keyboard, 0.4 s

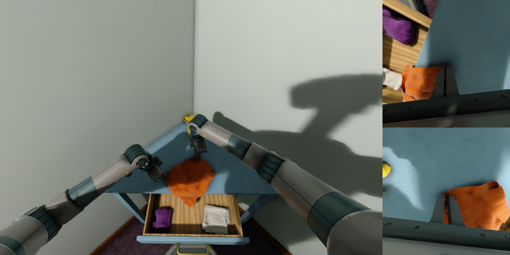R 35 783 473, 1 100 -2, 30 -2 -95, 10. L -134 777 360, 27 95 14, -57 4 82, 2. Base. Head 0 49. Camera 1596, 0 75 66, 100 0 0

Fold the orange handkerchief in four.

R> d2 s3 x5 L> x2
